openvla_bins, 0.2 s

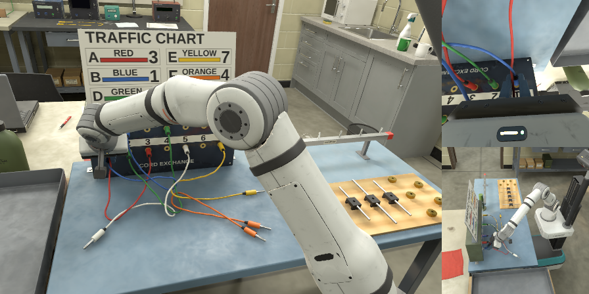R -313 33 879, -22 38 90, -96 8 -27, 13. Base. Camera 1464, 8 -85 -52

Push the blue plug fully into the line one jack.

127 126 131 128 128 128 0 128 128 128
